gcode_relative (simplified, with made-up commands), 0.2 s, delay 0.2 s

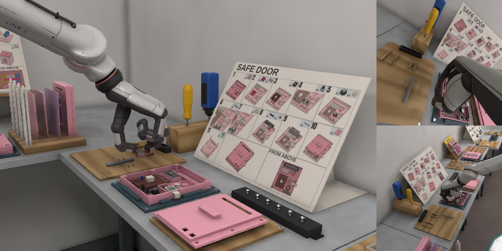R 438 -419 50, 2 2 -100, 36 -93 -2, 8, tips 25 45 155, 26 85 157, 9 63 94, -14 60 84, -31 58 76. Base. Camera -509 -517 362, 97 -2 -25, -2 -100 1

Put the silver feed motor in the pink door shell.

G91 G1 X-17.3 Y-20.8 Z-0.5 A-0.2 B0.4 C-15.0 S0.0
